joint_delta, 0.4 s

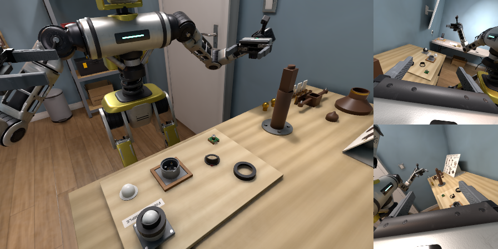R joints 18 44 24 113 -51 87 -32, 361 -247 1151, 18 98 -7, 98 -19 -12, 110. L joints -24 45 51 113 -42 88 -63, 295 333 1064, 34 -93 -10, -94 -34 -4, 110. Torso joints 391. Base. Camera 812 -201 1244, -73 40 -55, 51 86 -5

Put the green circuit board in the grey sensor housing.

L472549396524418441572500 B500500500
